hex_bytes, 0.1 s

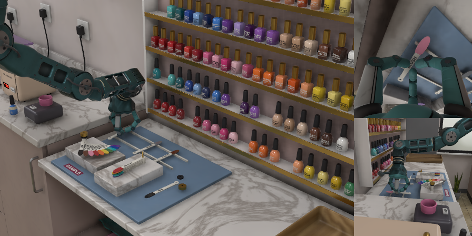R -206 880 1745, 0 100 0, 73 0 -68, 14, tips 0 -16 137, 12 7 136, -13 8 136. Base. Camera 1709, 0 43 91, 100 1 0

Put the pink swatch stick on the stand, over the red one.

7FF84579D7E68866EBEC4800800800800800800800800800800800800
